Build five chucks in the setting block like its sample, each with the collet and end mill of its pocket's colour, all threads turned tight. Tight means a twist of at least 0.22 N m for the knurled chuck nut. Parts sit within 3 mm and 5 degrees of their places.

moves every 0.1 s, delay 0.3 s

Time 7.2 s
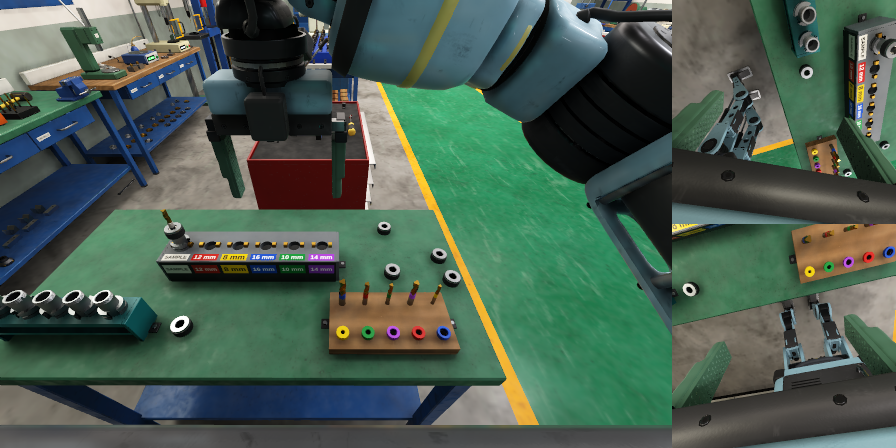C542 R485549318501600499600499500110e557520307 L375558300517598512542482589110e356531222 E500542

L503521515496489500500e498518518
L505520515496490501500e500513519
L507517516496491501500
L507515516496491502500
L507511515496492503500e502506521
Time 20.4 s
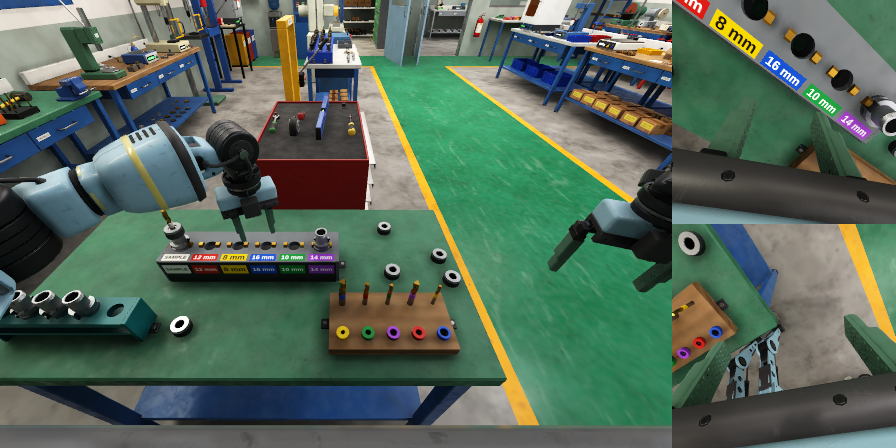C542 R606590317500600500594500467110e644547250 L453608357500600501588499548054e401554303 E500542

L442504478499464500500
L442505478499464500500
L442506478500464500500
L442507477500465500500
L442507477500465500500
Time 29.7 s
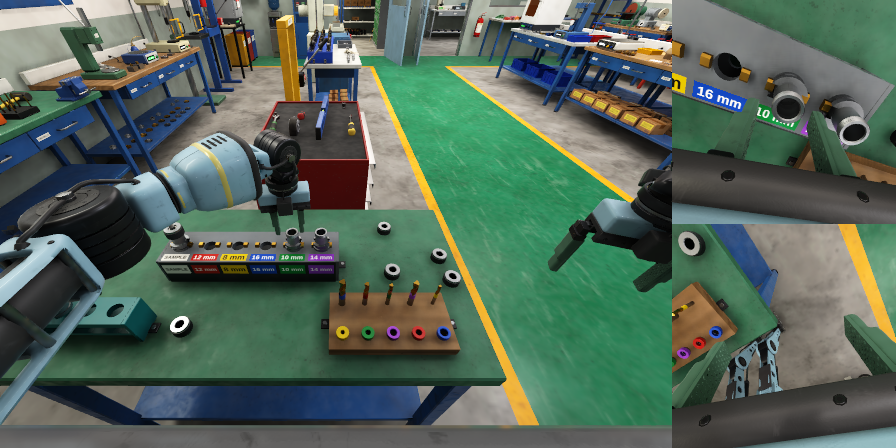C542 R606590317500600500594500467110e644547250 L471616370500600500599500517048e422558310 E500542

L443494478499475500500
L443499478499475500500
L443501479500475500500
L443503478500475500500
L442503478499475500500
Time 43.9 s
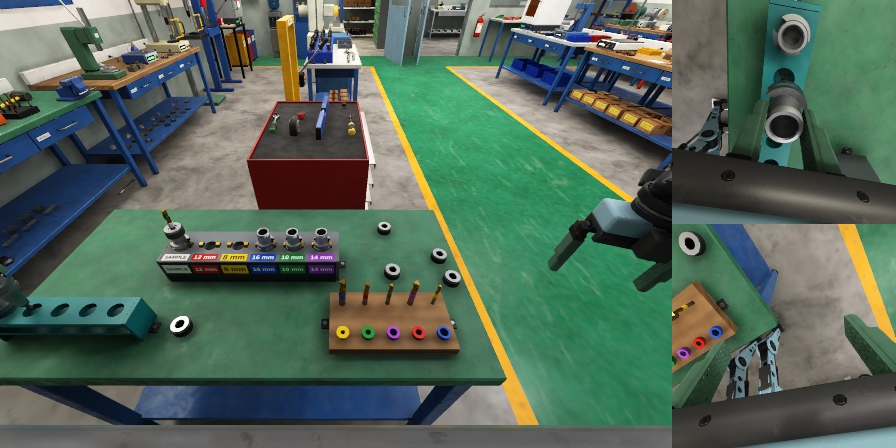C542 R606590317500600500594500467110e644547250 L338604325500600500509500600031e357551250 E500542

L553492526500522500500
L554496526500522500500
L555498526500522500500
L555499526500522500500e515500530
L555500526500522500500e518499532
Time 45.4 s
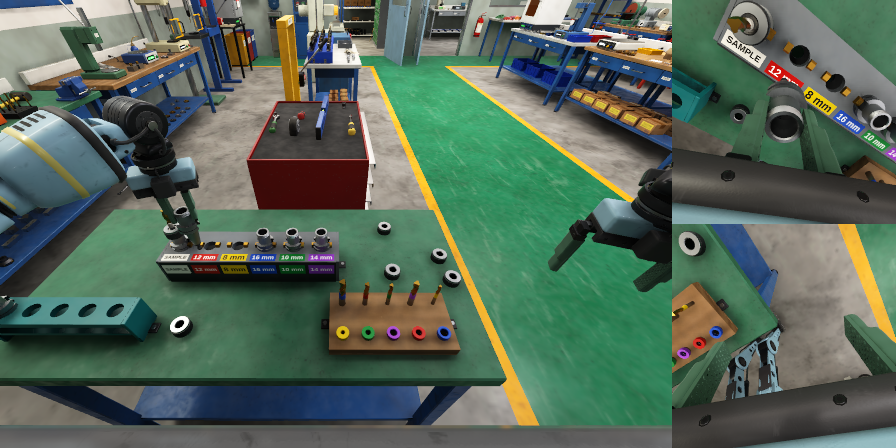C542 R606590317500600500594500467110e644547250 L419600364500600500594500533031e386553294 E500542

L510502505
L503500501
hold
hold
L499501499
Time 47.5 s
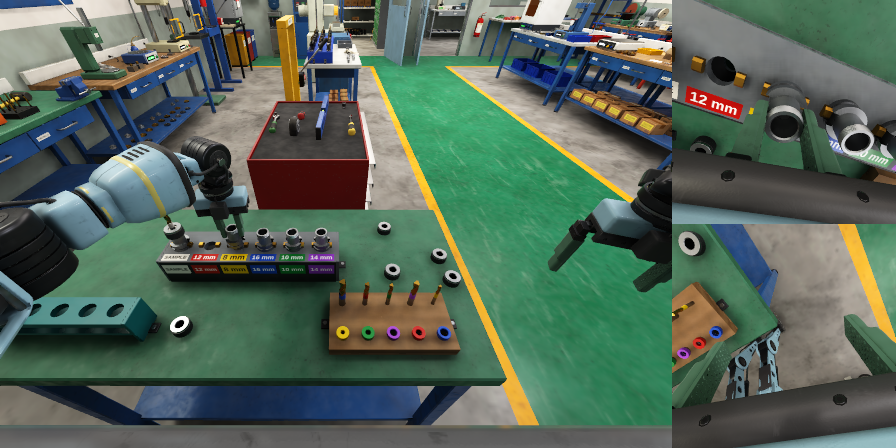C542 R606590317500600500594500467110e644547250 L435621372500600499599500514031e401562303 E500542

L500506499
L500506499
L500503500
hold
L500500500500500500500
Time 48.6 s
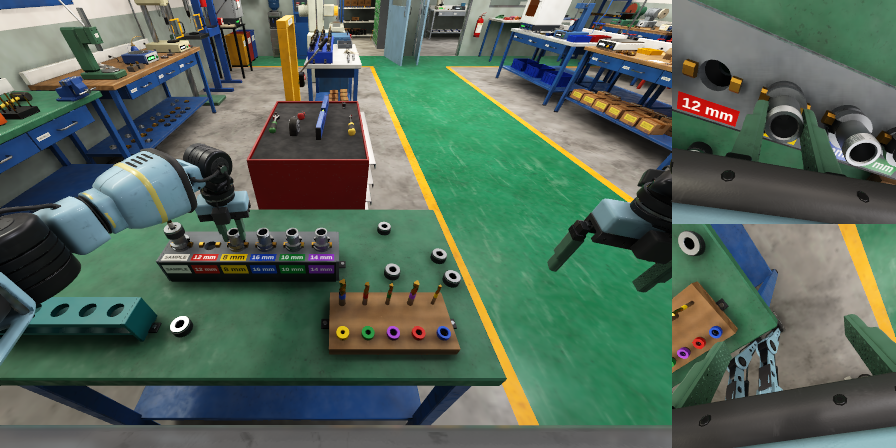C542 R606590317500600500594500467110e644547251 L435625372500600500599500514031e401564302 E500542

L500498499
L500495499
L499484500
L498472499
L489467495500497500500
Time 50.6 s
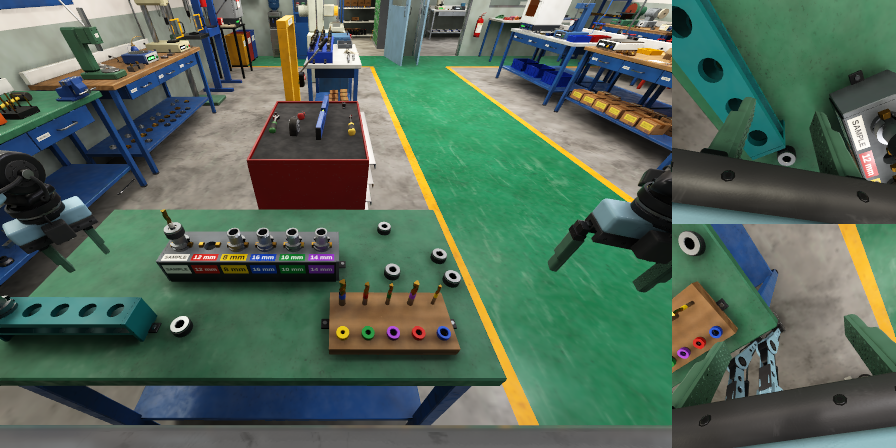C542 R606590317500600500594500467110e644547250 L364613342500600500560499580054e363557266 E500542

L443503476500484500500
L448503478500486500500
L460502484500490501500
L474501490500494501500
L487500495500497500500
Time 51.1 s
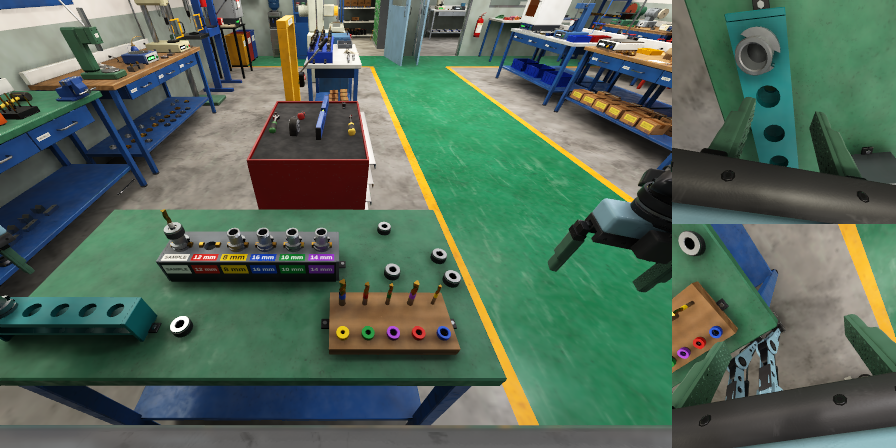C542 R606590317500600500594500467110e644547250 L332616329501600501530499595054e359556257 E500542

hold
hold
hold
L500502501500483501500
L500505501500466501500
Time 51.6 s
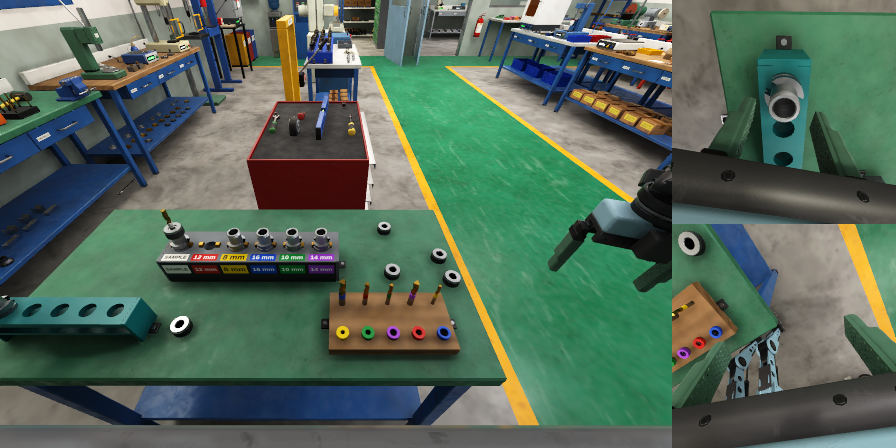C542 R606590317500600500594500467110e644547250 L322616325501600501522499598054e359556257 E500542

L501509500499462500500
L501513500499466500500
L500517500500480500500
L500518500500493500469e502502501
L500511500
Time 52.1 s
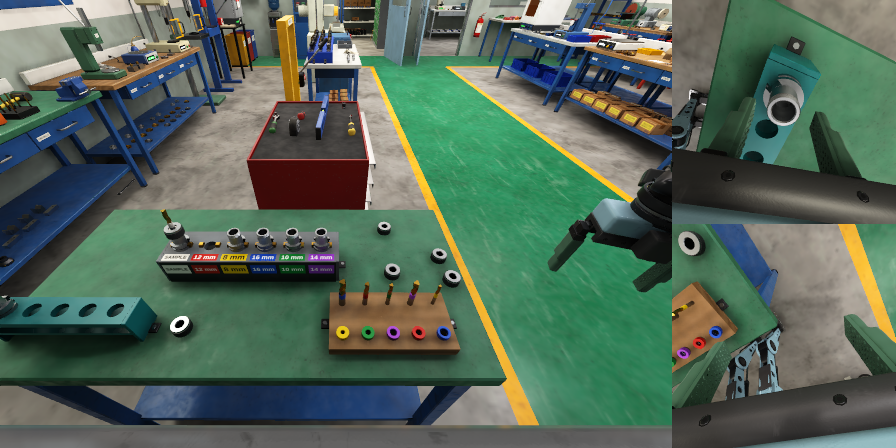C542 R606590317500600500594500467110e644547250 L322619325500600500477500597054e359557258 E500542

L500503500
hold
hold
hold
hold
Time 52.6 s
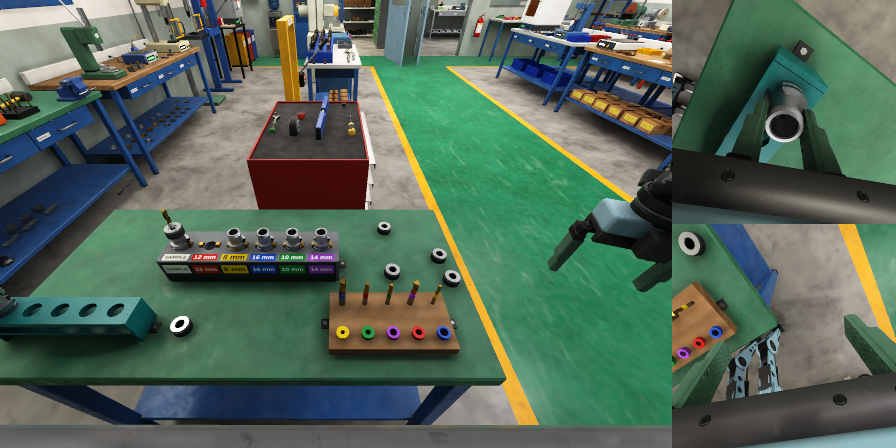C542 R606590317500600500594500467110e644547250 L322625325500600500465500594031e360558259 E500542

L500500500500500500490
hold
L500499500
L500496500
L500484500
L500468500
L501454500
L503447500
L510455503500502500500
L519468506500505500500
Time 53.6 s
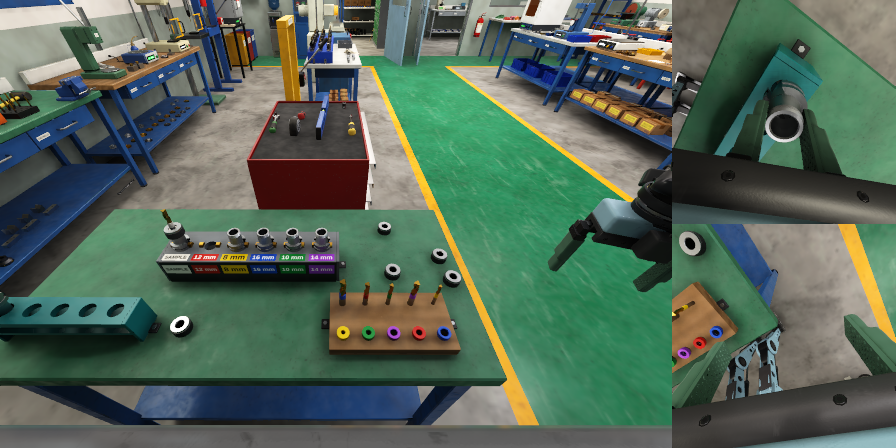C542 R606590317500600500594500467110e644547250 L322616325500600499465500594031e359556258 E500542

L535479512500510500500
L549484518500515500500
L558490522500518500500
L560495523500518500500
L561498523500519499500
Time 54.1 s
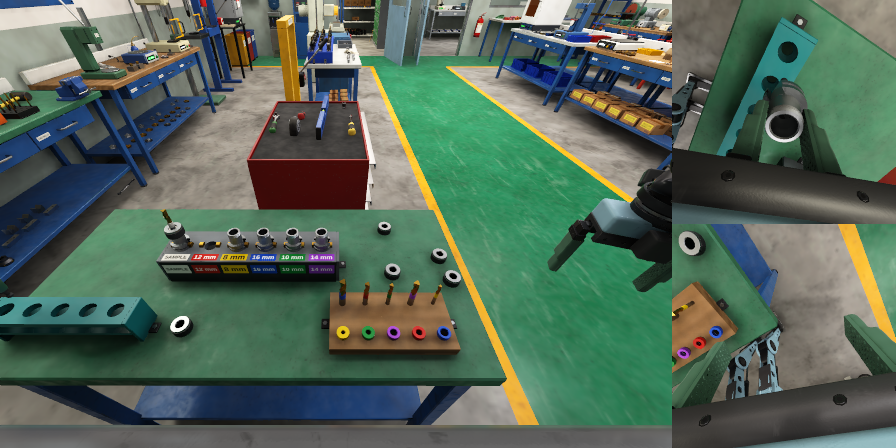C542 R606590317500600500594500467110e644547250 L334597329499600500476500597031e359551256 E500542

L561500524500519499500
L560501525500519500500e512500526
L560502526500519500500e515500529
L559503527500518500500e519502532
L558504528500518500500
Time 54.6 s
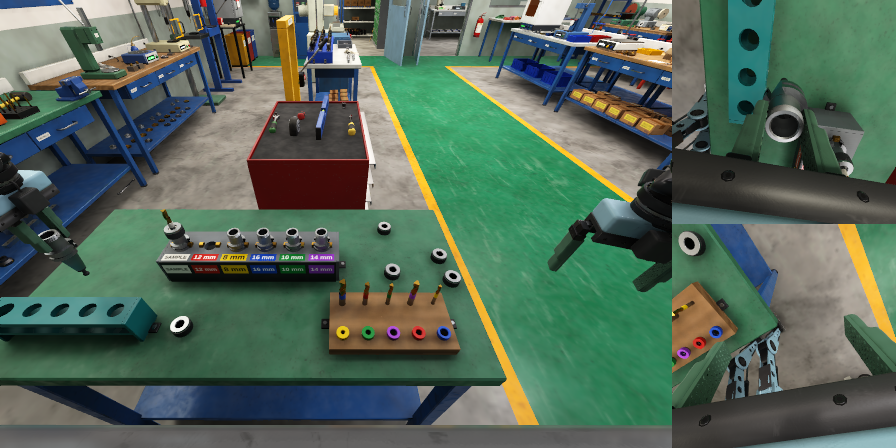C542 R606590317500600500594500467110e644547250 L366596342500600500511500599031e362552264 E500542

L558506529500519500500
L556507530500519500500
L552508533500518500500
L544508533500515500500
L533507528500511500500
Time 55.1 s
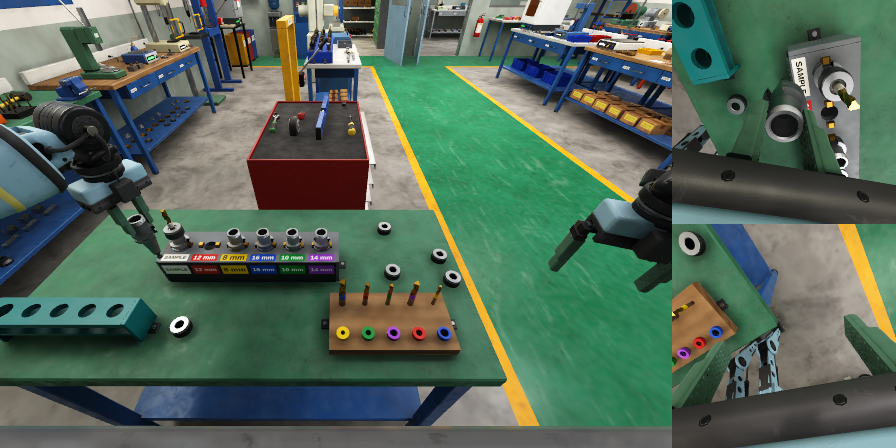C542 R606590316500600500594500467110e644547250 L398600357499600500546501589031e373553282 E500542

L520505520501506500500
L508502510
hold
hold
L500498500
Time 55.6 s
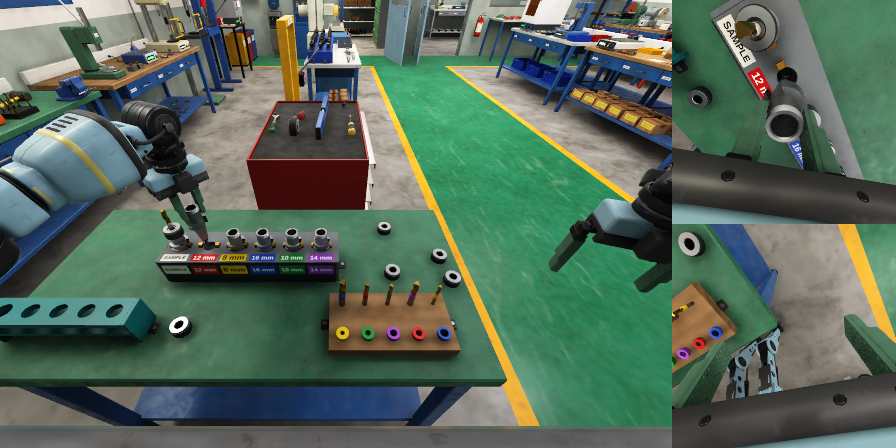C542 R606590316500600500594500467110e644547250 L417604371499600500563500577031e391555297 E500542

hold
hold
L500501500499500500500
L500505501499500499500
L500514500
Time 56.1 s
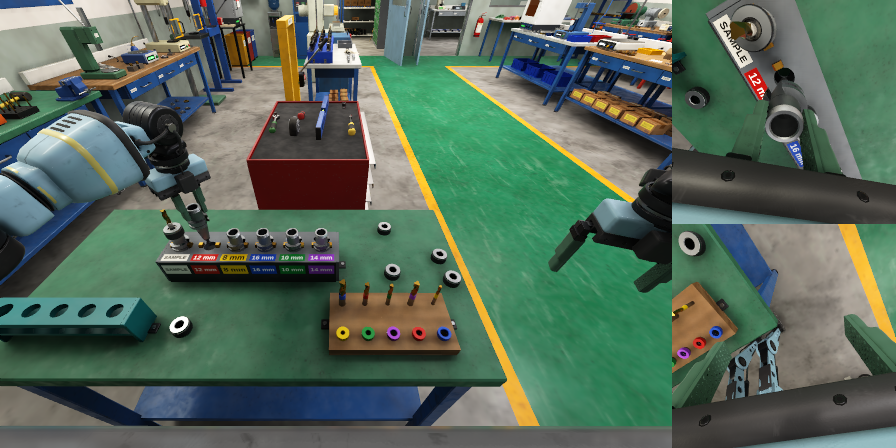C542 R606590316500600500594500467110e644547250 L417604371499600500563500578031e392555298 E500542

L500522500
L500526500
L500524500
L500520499
L500514499
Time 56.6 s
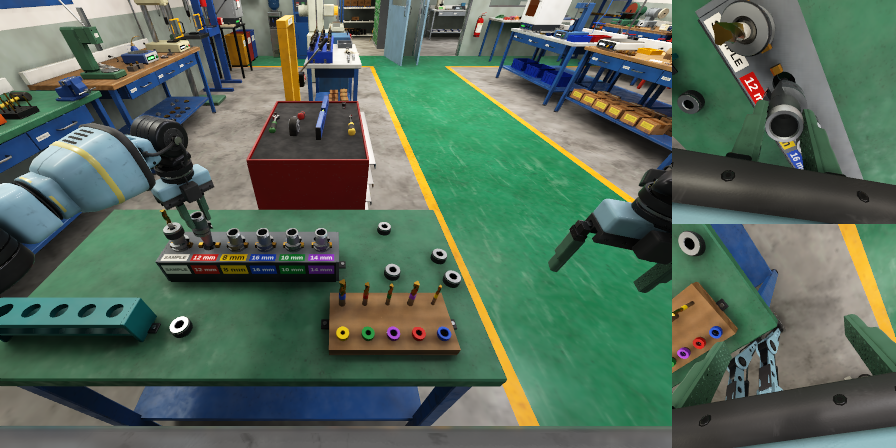C542 R606590316500600500594500467110e644547250 L417612372500600499563500578031e393558298 E500542

L500506500
hold
L501499500
hold
hold
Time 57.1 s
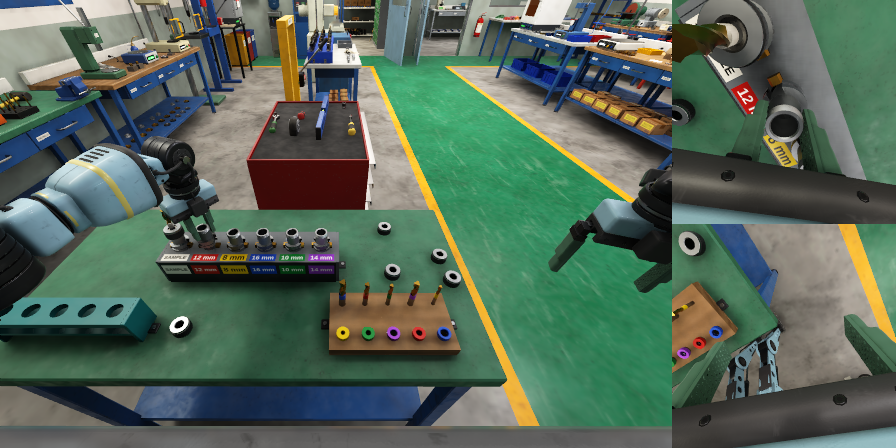C542 R606590316500600500594500467110e644547250 L417621372500600499563500578031e393562298 E500542

hold
L500499499
L499500499501500500500
L499503499
L500505500
L500506500
L500505500
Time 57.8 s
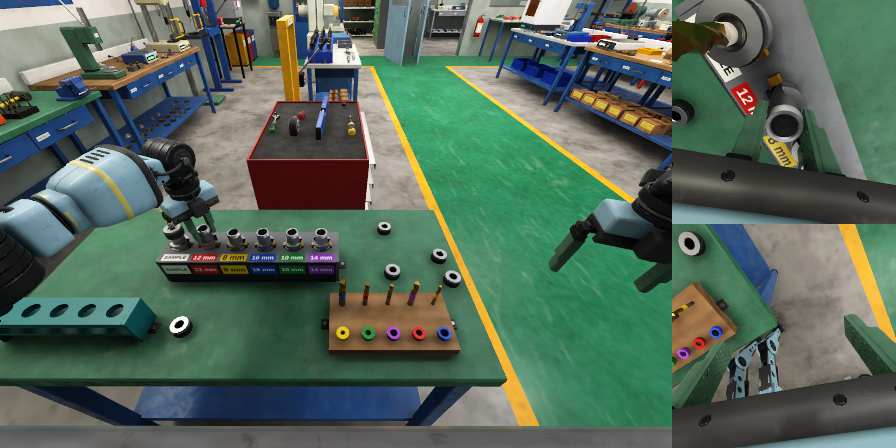C542 R606590316500600500594500467110e644547250 L417622371500600500563500578031e393563298 E500542

L500503500
hold
hold
hold
R501511496 L500502500500501500517
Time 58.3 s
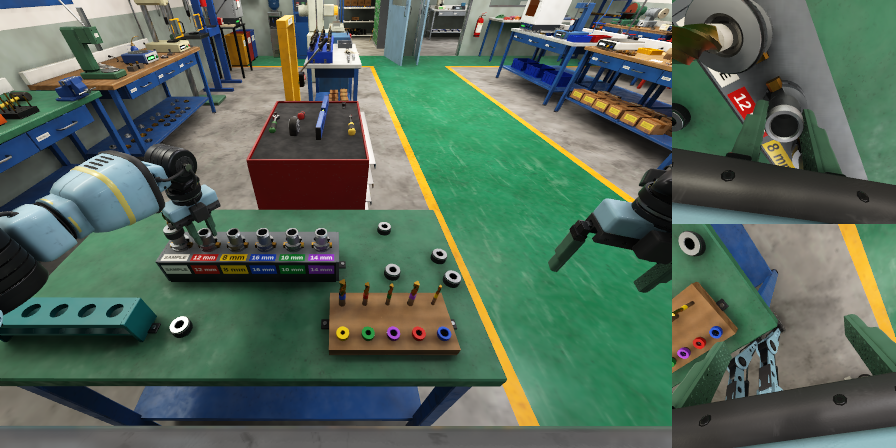C542 R606590316500600500594500467110e644547250 L417625372500600500563500578031e393564298 E500542

R503523492500498500460
R505536487500496500460 L500501499
R505544484501494500460 L500495500
R505549481501493500460 L500483500
R506550481500493500473 L499472497
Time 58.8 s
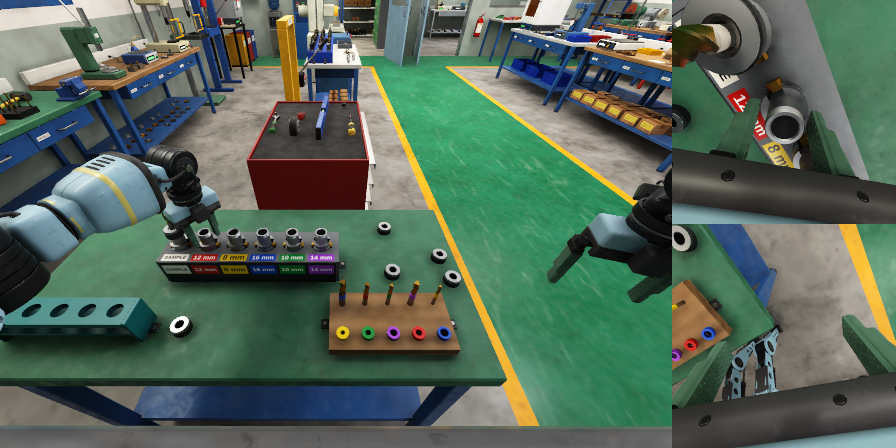C542 R607597314500600499595500469099e644548248 L417625372500600500564500577048e394564298 E500542

R506548482500494501500 L495465488500504500500
R505543484500495501500 L490465478500508500540
R504533488500496500500 L483465465500511500540
R502521492 L478469454500513500536
R501510496 L476472448500515500500
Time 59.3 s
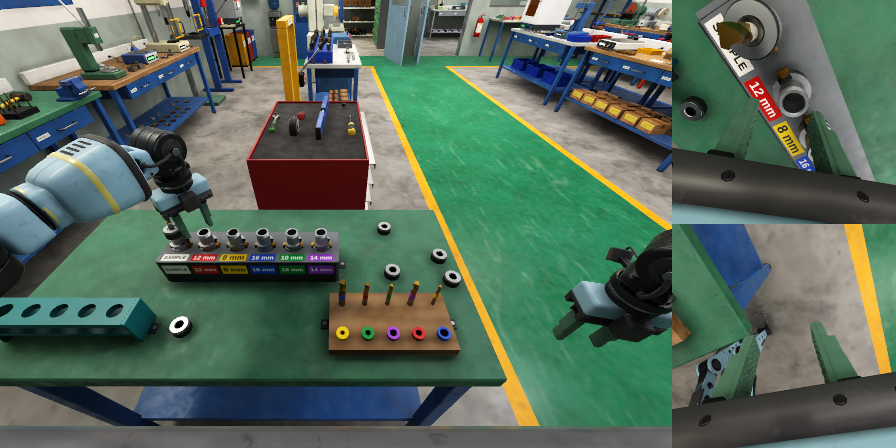C542 R610624304500600500598500480051e646551239 L415613368500600500567500574048e390560296 E500542

L476476446499515500500
L475480446499515500500
L475482446499515500500
L476484446499514500500
L478487451499513500500
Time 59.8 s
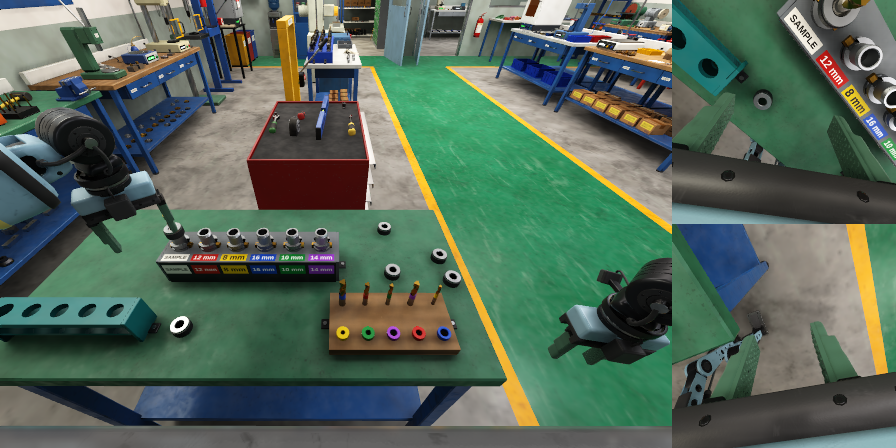C542 R612632302500600500599500483051e646552237 L403597342500600501584500555090e369554277 E500542

R500499500500499500500 L482492462499509500500
R500500500 L488496474499505500500
L495499487
hold
hold
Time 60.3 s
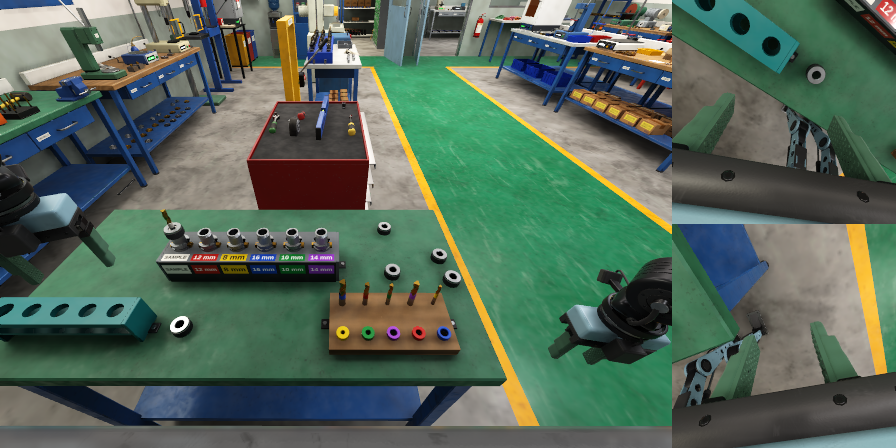C542 R612631302500600500599500483051e646552237 L392590318500600501594500535090e357550251 E500542

hold
hold
B500501500
B501504500
L499500500 B502509500
B503514500
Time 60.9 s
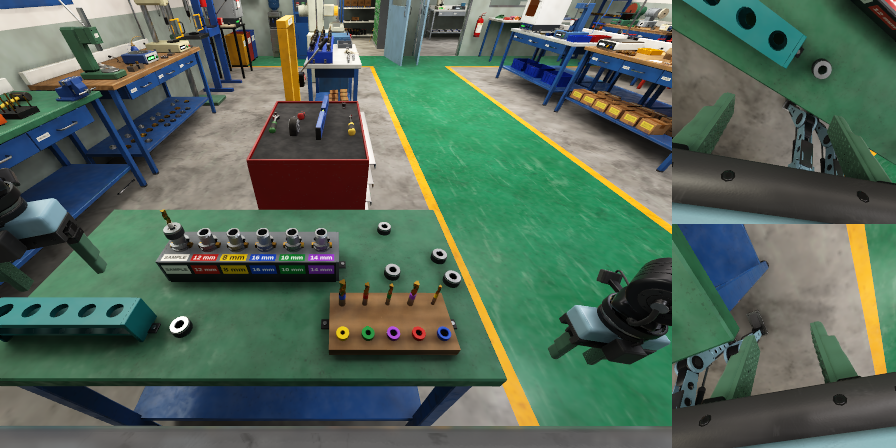C542 R611632302500600500599500484051e646552237 L391590315500600500594500534090e356549248 E500542

B505518500
B506522500
B506525500
B507528500
B508531500
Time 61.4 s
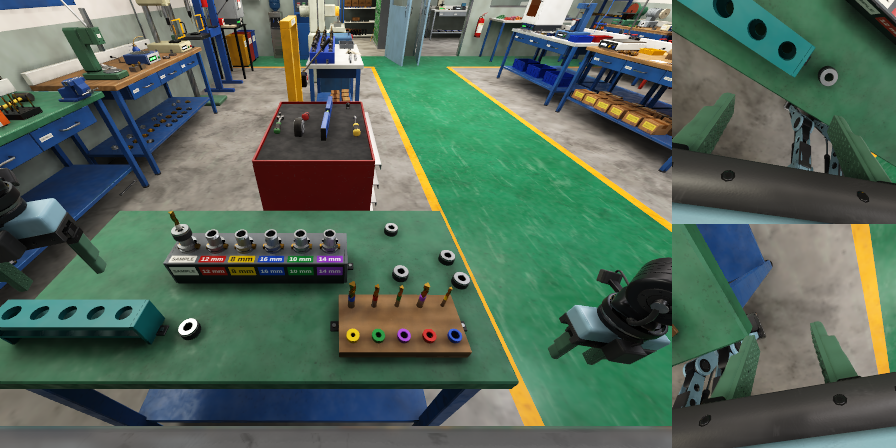C542 R611632302500600500599500484051e647552237 L391590315500600500594500534090e357549248 E500542

B508534500
B509536499
B509537499
B509537500
B509537500
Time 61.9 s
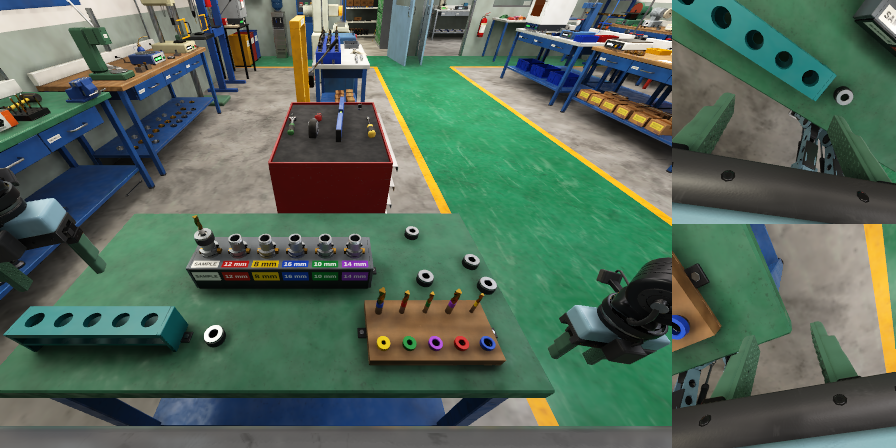C542 R611632302500600500599500484051e648552237 L391590315500600500594500534090e358549247 E500542

B509536500
B509535500
B509534500
B508531500
B507528500
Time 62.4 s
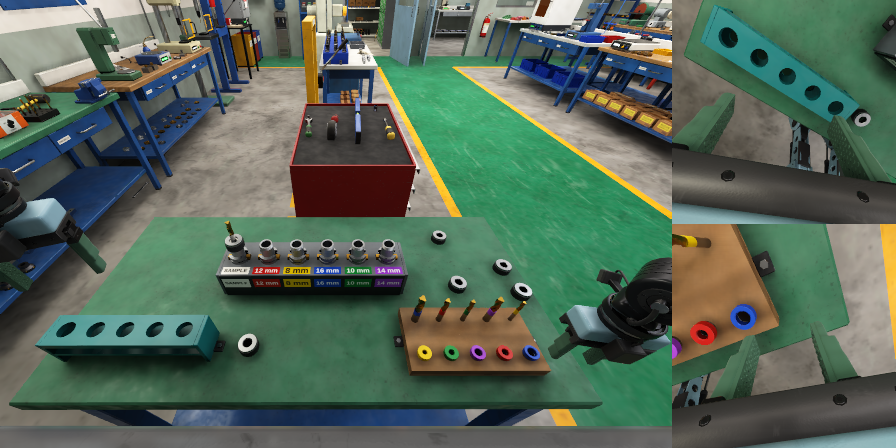C542 R612631302500600500599500484051e648552237 L391590315500600500594500534090e358549247 E500542

B506525500
B505522500
B504518500
B504514500
B503509500
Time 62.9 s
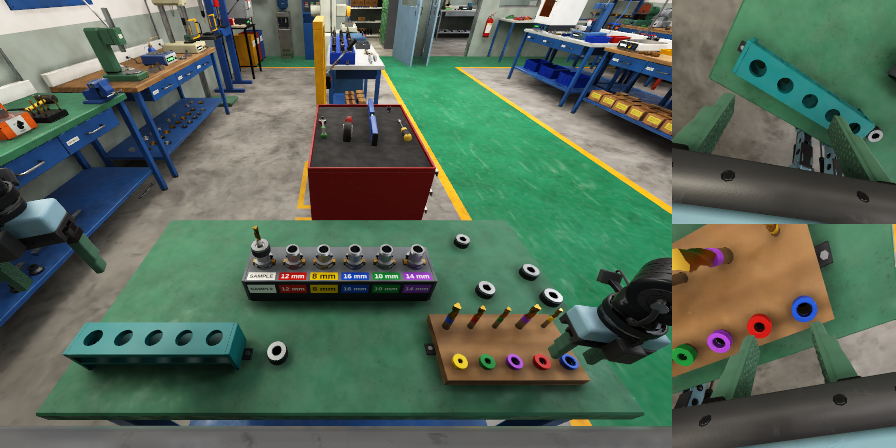C542 R612631302500600500599500484051e647552237 L391590315500600500594500534090e357549248 E500542

B501504500
hold
hold
hold
hold
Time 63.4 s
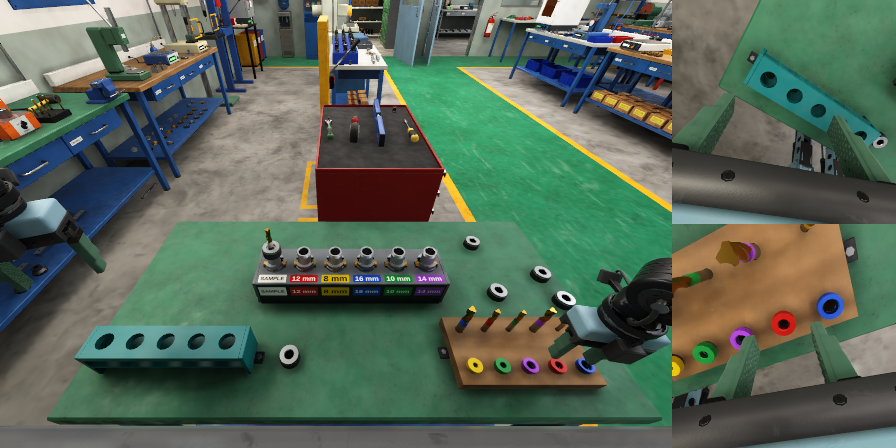C542 R612631301500600500599500484051e646552237 L391590315500600500594500534090e356549248 E500542

R499502500
R498513500
R498524499
R498526499
R498520500501500500468
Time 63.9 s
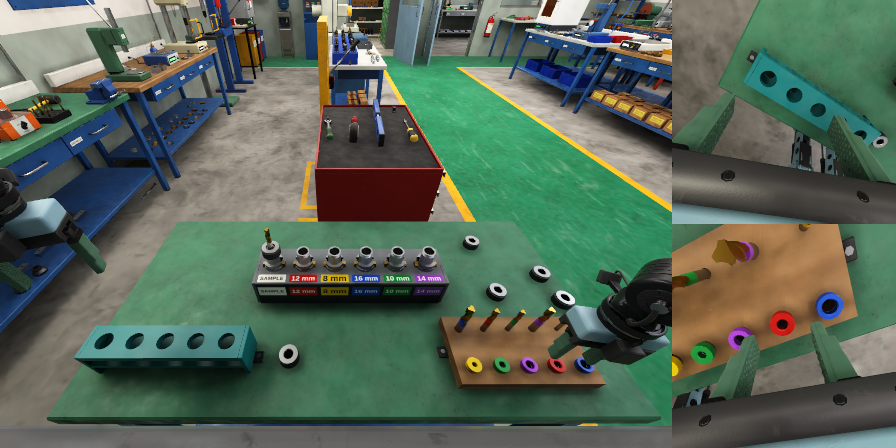C542 R611634302500600500599500484051e646553238 L391590315500600500594500534090e356549248 E500542

R499511500
R500503500500500500500
R500500500
hold
hold
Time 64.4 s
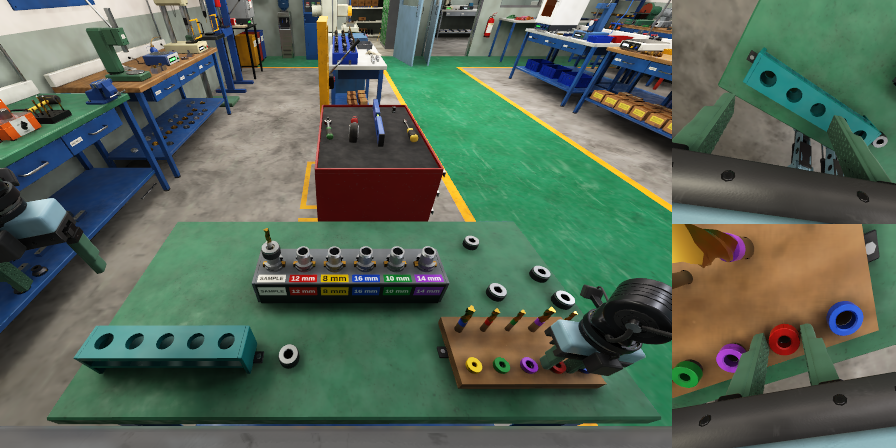C542 R611643301500600500599500484027e646555241 L391590315500600500594500534090e356549248 E500542

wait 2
R500499500
hold
R500496501
R500485500
R499473500
R493467501
R484466504
R468469509
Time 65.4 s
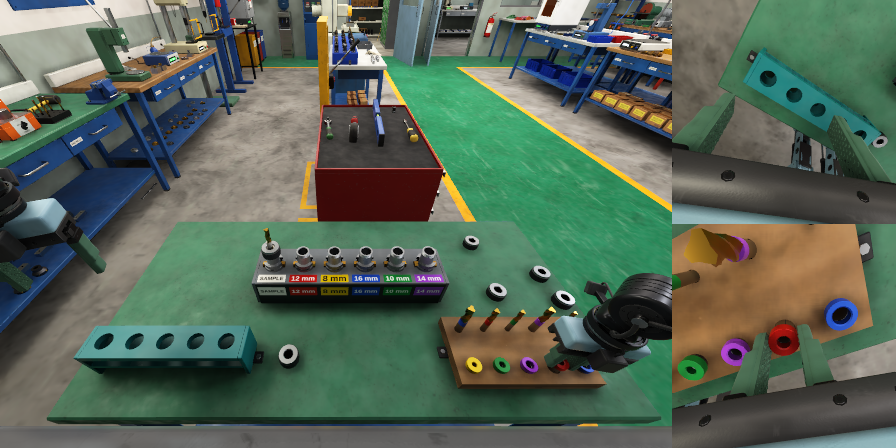C542 R610638301500600500599500484027e646554240 L391590315500600500594500534090e356549248 E500542

R455473513
R447478515
R444481517e485504551
R442484518e479502556
R442486518e473501557
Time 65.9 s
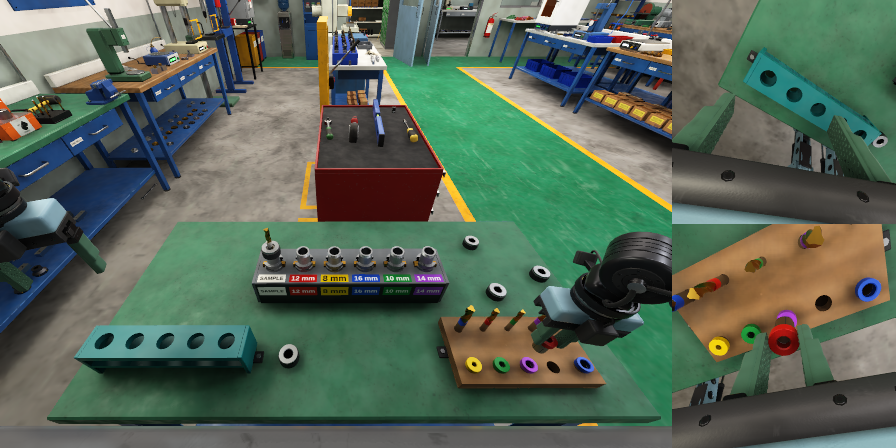C542 R592620307500600500599500483027e643554251 L391590315500600500594500534090e356549248 E500542

R442487519
R442488520
R443489522
R443491522
R443492523
